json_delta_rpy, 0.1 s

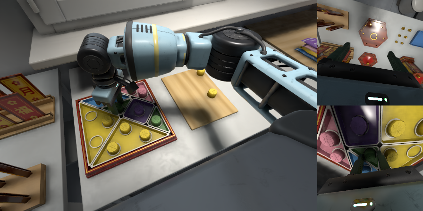R 534 -8 43, -1 0 -100, -82 58 1, 40. L 405 561 308, 0 0 -100, 0 100 0, 110. Base. Head -23 55. Camera 211 -28 456, 53 -22 -82, -39 -92 0

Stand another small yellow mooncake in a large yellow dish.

{"right": {"position": {"x": -1.2, "y": -6.5, "z": 11.5}, "rotation": {"roll": -0.1, "pitch": -0.2, "yaw": -0.1}}}
